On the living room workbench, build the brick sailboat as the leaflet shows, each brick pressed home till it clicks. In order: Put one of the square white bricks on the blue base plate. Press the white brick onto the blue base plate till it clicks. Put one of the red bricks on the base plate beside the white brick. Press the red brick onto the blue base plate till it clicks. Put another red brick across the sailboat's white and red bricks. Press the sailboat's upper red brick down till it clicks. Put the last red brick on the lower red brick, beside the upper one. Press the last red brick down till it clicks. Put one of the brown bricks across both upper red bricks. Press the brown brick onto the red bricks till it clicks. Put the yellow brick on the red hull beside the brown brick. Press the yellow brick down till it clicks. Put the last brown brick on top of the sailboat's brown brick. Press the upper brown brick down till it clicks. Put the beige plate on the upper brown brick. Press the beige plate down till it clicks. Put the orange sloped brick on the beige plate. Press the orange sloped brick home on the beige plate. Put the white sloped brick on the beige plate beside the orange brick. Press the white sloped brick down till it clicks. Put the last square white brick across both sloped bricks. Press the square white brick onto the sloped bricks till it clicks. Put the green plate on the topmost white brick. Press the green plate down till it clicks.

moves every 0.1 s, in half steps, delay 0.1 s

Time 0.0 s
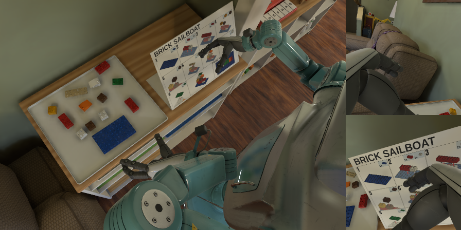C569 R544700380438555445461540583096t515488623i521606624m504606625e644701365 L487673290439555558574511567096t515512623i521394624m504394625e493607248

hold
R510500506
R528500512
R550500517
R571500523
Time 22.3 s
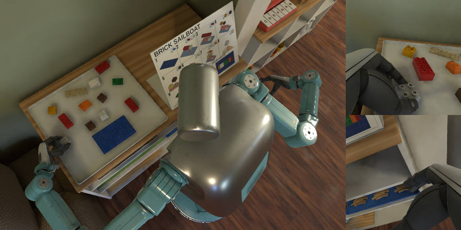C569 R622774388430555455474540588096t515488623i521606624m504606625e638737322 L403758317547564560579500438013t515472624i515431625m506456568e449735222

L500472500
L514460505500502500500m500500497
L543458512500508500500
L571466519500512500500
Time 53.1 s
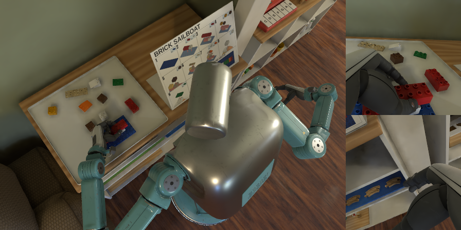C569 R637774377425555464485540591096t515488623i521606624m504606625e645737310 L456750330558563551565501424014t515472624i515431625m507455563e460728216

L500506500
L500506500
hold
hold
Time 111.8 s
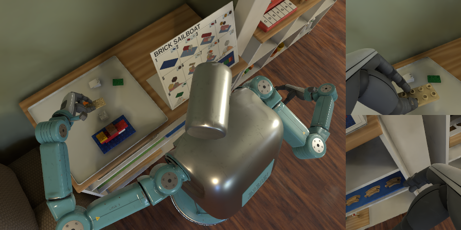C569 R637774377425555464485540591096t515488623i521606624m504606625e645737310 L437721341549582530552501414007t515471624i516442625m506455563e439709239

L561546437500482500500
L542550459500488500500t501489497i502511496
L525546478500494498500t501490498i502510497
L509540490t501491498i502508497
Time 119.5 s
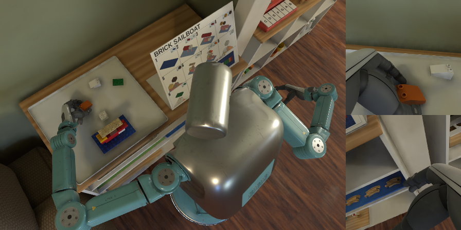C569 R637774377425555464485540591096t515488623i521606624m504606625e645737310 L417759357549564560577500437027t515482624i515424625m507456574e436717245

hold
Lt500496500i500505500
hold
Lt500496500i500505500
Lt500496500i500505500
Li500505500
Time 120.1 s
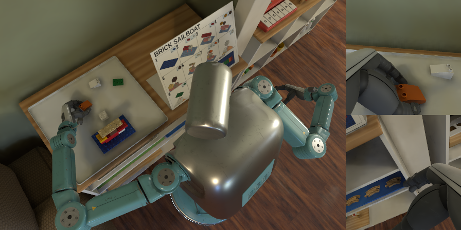C569 R637774377425555464485540591096t515488623i521606624m504606625e645737310 L417759357549564559577500437021t515479624i515428625m507456574e436717245

Lt499496500i500505500
Li500506500
Lt500497499i501505499
Lt501490498i502511497m500500497
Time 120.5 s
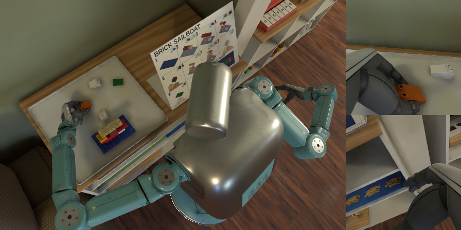C569 R637774377425555464485540591096t515488623i521606624m504606625e645737310 L417759357549564560577500437017t515476624i515433626m507456574e436717245

Lt502483495i503517494
Lt502482495m500500497
Lt502481495i502517495m500500497
Lm500500497
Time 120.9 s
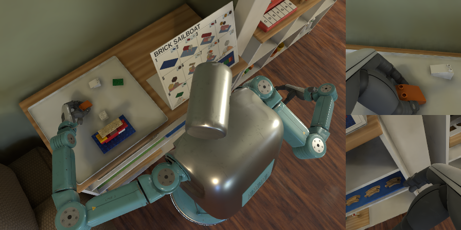C569 R637774377425555464485540591096t515488623i521606624m504606625e645737310 L417759357549564560577500437015t515475624i516434625m507456571e436717245

Lm500500497
Lm500500497
L500498500
L500482500m500500497
L502464498
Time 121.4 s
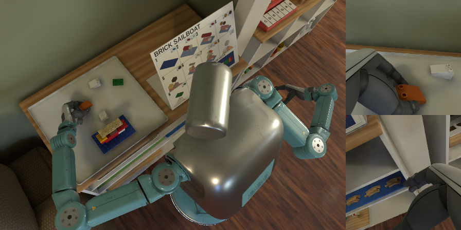C569 R637774377425555464485540591096t515488623i521606624m504606625e645737310 L417759357549564559577500437015t515475624i515434625m507456567e436717245

L514450489500502500500m500500497
L531446479500506500500
L549442464500510500500
L563440455500512500500m500499499
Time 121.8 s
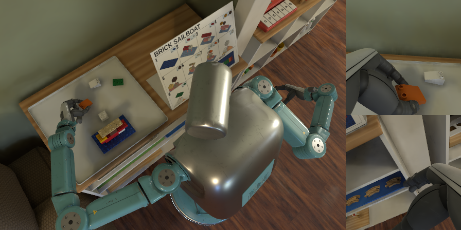C569 R637774377425555464485540591096t515488623i521606624m504606625e645737310 L420750355550564559576500435015t515475624i515434625m507456564e437716242

L573444449500512500500
L576448447500510500500
L576452445500510500500
L578456445500512500500
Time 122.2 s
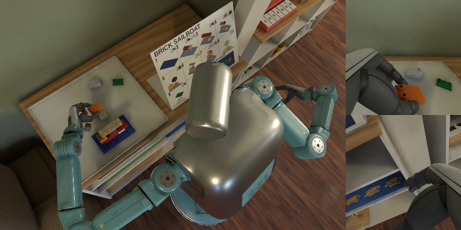C569 R637774377425555464485540591096t515488623i521606624m504606625e645737310 L435738344553564555571501430015t515475624i515434625m507455563e444715230

L574464447500514498500e539514455
L567474452500514498500e535518464
L549494466500510500500e526516473
L531514479500506500500e521508482
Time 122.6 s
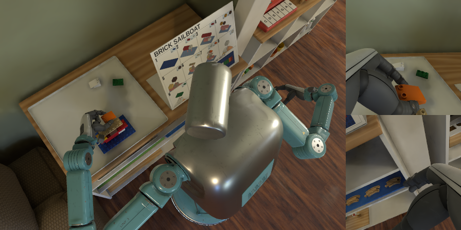C569 R637774377425555464485540591096t515488623i521606624m504606625e645737310 L450731333557565550565501424015t515475624i515434625m507455563e453718221

L515524491500504498500e511504490
L504526497e505504495
L500516500
L500506500
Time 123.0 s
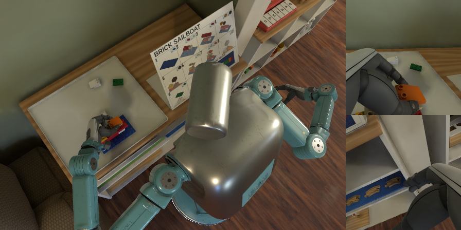C569 R637774377425555464485540591096t515488623i521606624m504606625e645737310 L455734330559564548563500422015t515475624i515434625m507455563e456719218

hold
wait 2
L498502502
L496504503498500502500
hold
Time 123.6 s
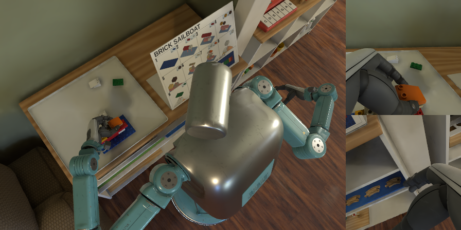C569 R637774377425555464485540591096t515488623i521606624m504606625e645737310 L454735330559564548563500422015t515475624i515434625m507455563e456719218

L498504500
L500506500
L500506500
hold
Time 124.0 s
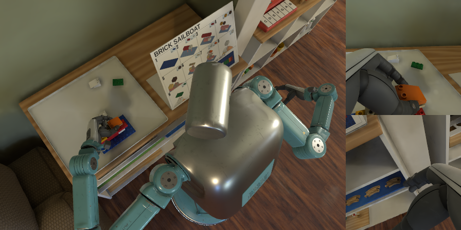C569 R637774377425555464485540591096t515488623i521606624m504606625e645737310 L454736331559565548563500422015t516475624i515435625m507455563e456719218

hold
Lt500490498i501509498
L500502500t499500500i499500500
Lt500501500i500499500
L500500500t500502500i500499500
L500490500t500502500i500498500
L502480500t500502500i500497500
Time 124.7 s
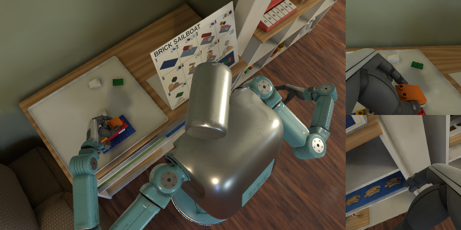C569 R637774377425555464485540591096t515488623i521606624m504606625e645737310 L454736331559565548563500422019t516478624i515432626m507455563e456719218

L505472495t500503500i500497500
L510472488t500501500i500496500m500501504
L515482479m500502507
L518494475m500502507
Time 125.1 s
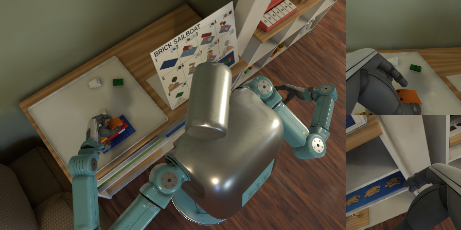C569 R637774377425555464485540591096t515488623i521606624m504606625e645737310 L456731329559565548563500422023t516480624i515428626m507456565e456719218

L515504481t499499500m499500506
L511514490m499499505
L503522495m500500502
L502524498m500500502
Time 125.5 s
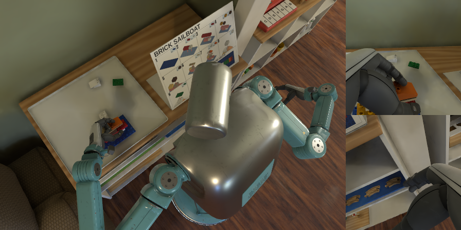C569 R637774377425555464485540591096t515488623i521606624m504606625e645737310 L458732325559565548563500422022t515479624i515427626m506457573e461721215

L502526500e503510495
L500528500498500498500
hold
Li498499500
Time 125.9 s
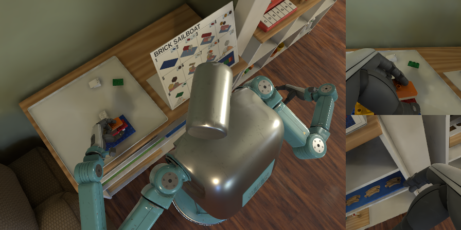C569 R638774377425555464485540591096t515488623i521606624m504606625e645737310 L459735326558564550563503422021t515479624i518428626m506457574e462722214

L498508498i496499499
L498500498
L495498497i495499500
Li496499500
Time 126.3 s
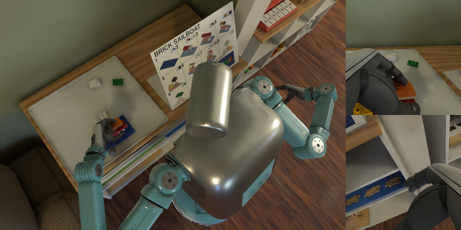C569 R637775377425555464485540591096t515488623i521606624m504606625e645737310 L459734326559565548563501422022t515479624i516427625m506457574e462722214

L496502499
hold
hold
L496496499
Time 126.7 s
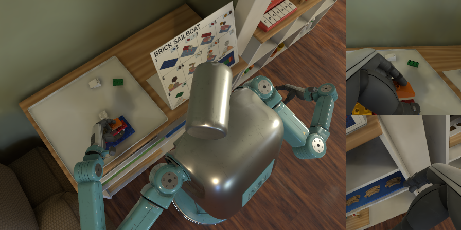C569 R637774377425555464485540591096t515488623i521606624m504606625e645737310 L459734326559565548563501422022t515479624i515427625m506457574e461722214

L495488497
L495482497
L498482498i500501500
L496488499i501501500
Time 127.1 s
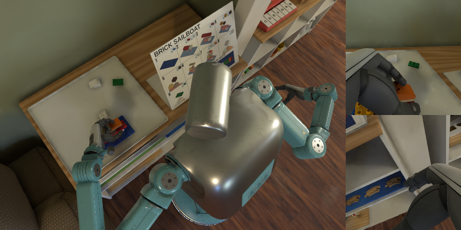C569 R637774377425555464485540591096t515488623i521606624m504606625e645737310 L458731325559565548563500422022t515479624i514426625m506457574e461722215

L493496497
L495504497
L497512496
L500520498
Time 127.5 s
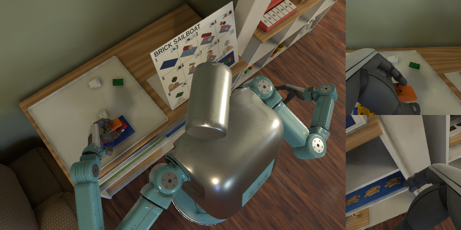C569 R637774377425555464485540591096t515488623i521606624m504606625e645737310 L457731325559565548563500422022t515479624i515427625m506457574e461721215

L500526500
L500526502
L500526500
Li498496501
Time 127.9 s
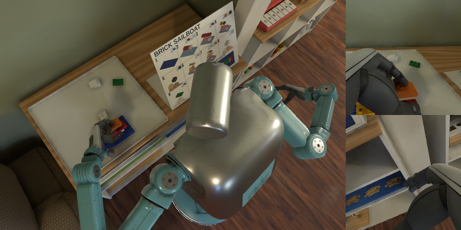C569 R638774377425555464485540591096t515488623i521606624m504606625e645737310 L458734325559565549563502422020t515479624i517430625m506457574e462722214

hold
L495506497i495496501
L493498497i495495500
L494498499
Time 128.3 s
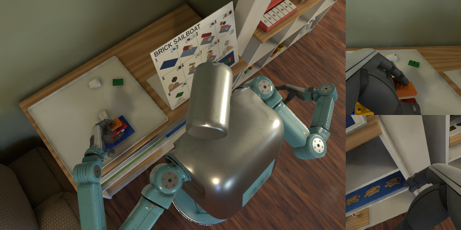C569 R637775377425555464485540591096t515488623i521606624m504606625e645737310 L458734325559565549563502422021t515479624i517429626m506457574e463722214

Li495496500
Li496496500
hold
Li497496500
L496500499
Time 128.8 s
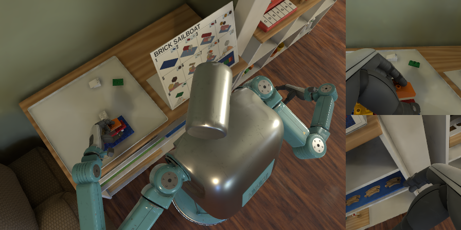C569 R637774377425555464485540591096t515488623i521606624m504606625e645737310 L458734325559565548563501422022t515479624i515428625m506457574e462722214

L496494499
L493486497i498496500
L491482497
L488486498i500501500
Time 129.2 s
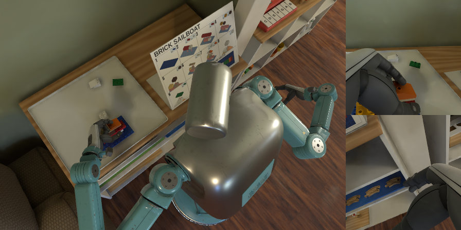C569 R637774377425555464485540591096t515488623i521606624m504606625e645737310 L457732324559565548563500422024t515479624i513424626m506457574e462721214

L482492499i501503500
L482498499
L488502498i501503500
L496510499
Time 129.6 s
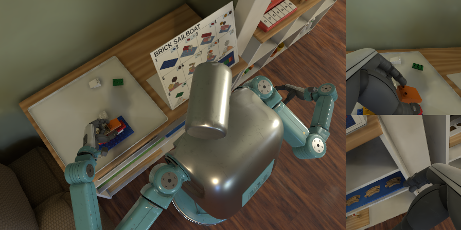C569 R637774377425555464485540591096t515488623i521606624m504606625e645737310 L453730324559565548563500422023t515479624i514426626m506457574e461721215

L498520500
L500524500
L502530500
L504530501i498499500
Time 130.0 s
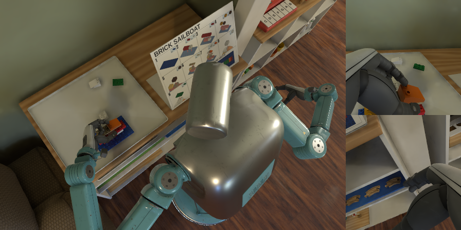C569 R637774377425555464485540591096t515488623i521606624m504606625e645737310 L453732324558564550564502423021t515479624i517428625m506457574e461721214

L504528501i498498500
L506522501i496497500
L504512499e492506503
L502506500i494497500
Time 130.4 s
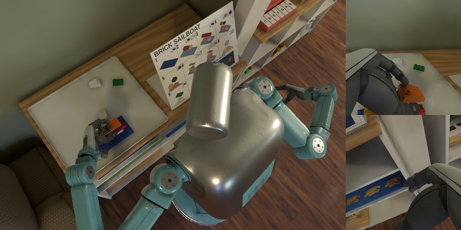C569 R637775377425555464485540591096t515488623i521606624m504606625e645737310 L453732324558564550564503423021t515479624i518428625m506457574e462721214

hold
Li495498501
L500510498
hold
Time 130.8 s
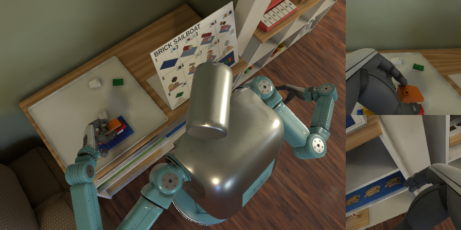C569 R637774377425555464485540591096t515488623i521606624m504606625e645737310 L453732324558565549563502422022t515479624i516427625m506457574e461722215

L500510498i496498500
L502502498
L503494495
L506492487
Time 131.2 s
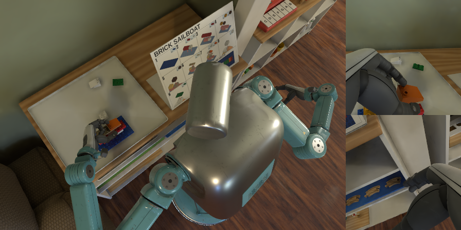C569 R637774377425555464485540591096t515488623i521606624m504606625e645737310 L453731324559565549563501422023t515479624i514426626m506457574e461722215

L511494482i499501499
L510498484i501502499
L505506491
L502516498
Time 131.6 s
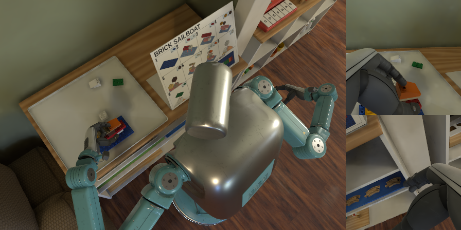C569 R637774377425555464485540591096t515488623i521606624m504606625e645737310 L455730321559565548563500423022t515479624i514427625m506457574e463723213

L502522500
L502524500
L502528502i499499501
L504528501i498498501
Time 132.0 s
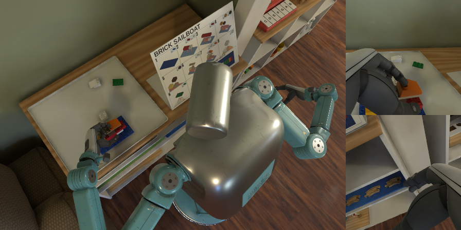C569 R637774377425555464485540591096t515488623i521606624m504606625e645737310 L455732321558564550564503423021t515479624i517429624m506457574e465723212

hold
L506516501i496496501
L506508501
L504506501i495496501
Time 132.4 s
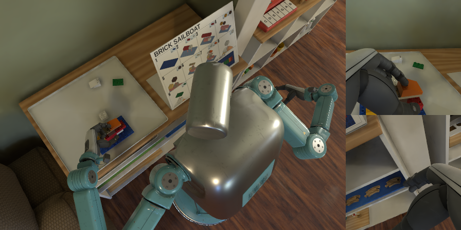C569 R637774377425555464485540591096t515488623i521606624m504606625e645737310 L455732320558564550564503423021t515479624i517429625m506457574e466723212

hold
Li496497501
hold
hold
L502514502i497496500
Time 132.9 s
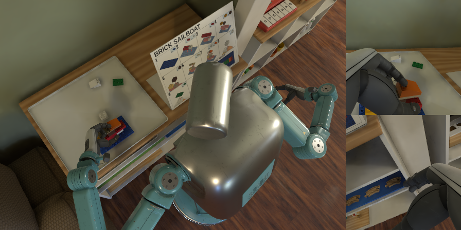C569 R637774377425555464485540591096t515488623i521606624m504606625e645737310 L455731321558565549563502423022t515479624i515427626m506457574e465723212

L502518502
L502524502
L502530502
L502530502
Li495496499
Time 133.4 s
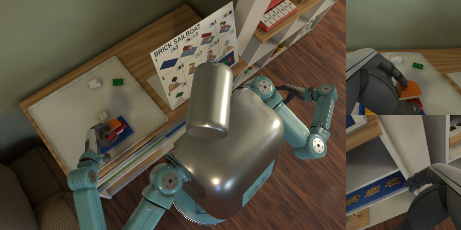C569 R638774377425555464485540591096t515488623i521606624m504606625e645737310 L455732321558564551564504423022t515479624i516428626m506457574e466723212

L504518501
L504504499
L504502499
hold
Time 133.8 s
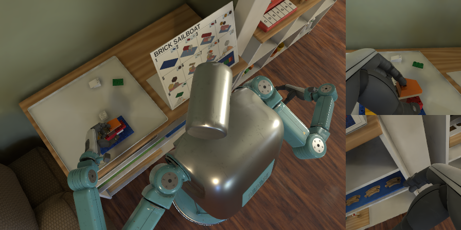C569 R637774377425555464485540591096t515488623i521606624m504606625e645737310 L455732321558565550563502423023t515479624i514425625m506457574e465723212

Li498500501
Li498501501
hold
L500502502t500503500i498498500
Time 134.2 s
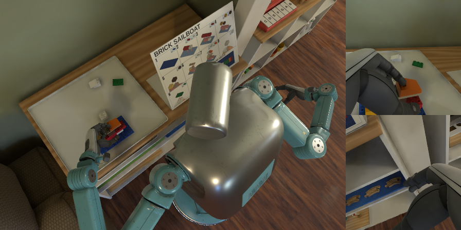C569 R637774377425555464485540591096t515488623i521606624m504606625e645737310 L455732321558565549563501423023t515479624i514425626m506457574e465723212

L500496502i499498500
L499484504
L494470511
L482468527500504500500i501501499
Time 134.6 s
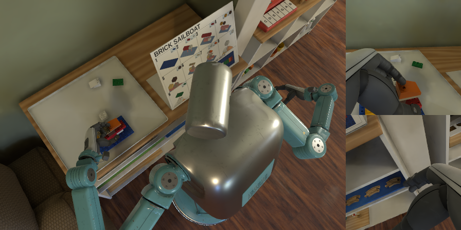C569 R637774377425555464485540591096t515488623i521606624m504606625e645737310 L455730321559565548563500422026t515481624i513423626m506457574e464722213

L466474550500510500500
L451482571500512498500i501501500
L445494584500510498500i501500500
L443504586500510500500
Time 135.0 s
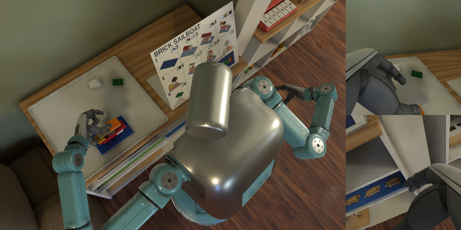C569 R637774377425555464485540591096t515488623i521606624m504606625e645737310 L447725332562565544558500418026t515482624i515424625m506457574e452717222

L441514587500508502500
L441522587500508500500e447478586
L443528586502506500500e456480586
L445530584502506502500
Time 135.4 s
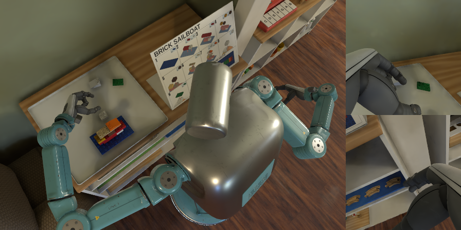C569 R637774377425555464485540591096t515488623i521606624m504606625e645737310 L435728351566565539552499414026t515482624i515424625m506457574e438711240

L447538582500506502500
L449544581500508500500
L450550579500508500500
L456554574500508500500
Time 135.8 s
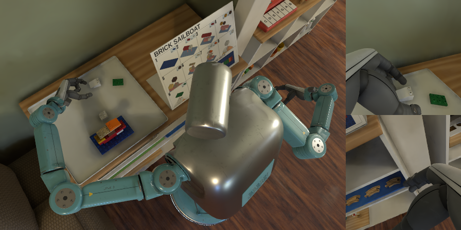C569 R637774377425555464485540591096t515488623i521606624m504606625e645737310 L424736368568564535546499411026t515482624i515424625m506457574e431711260

L462554567500508500500
L475550555502506502500e500522575
L488542538502504502500e503518552
L497526521e502516526
